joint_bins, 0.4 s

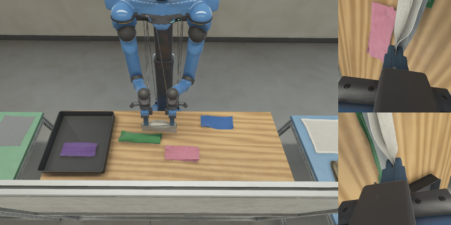R joints -19 2 123 -7 -101 -75, 487 -104 188, 42 1 -91, 91 1 42, 4. L joints -26 4 121 -11 -102 -68, 485 69 188, 42 1 -91, -91 -2 -42, 3. Torso joints 786. Base. Camera 1094 46 1278, -54 0 -84, -1 100 1

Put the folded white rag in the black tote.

128 128 128 128 128 128 4 128 128 128 128 128 128 1 128 137 35 129
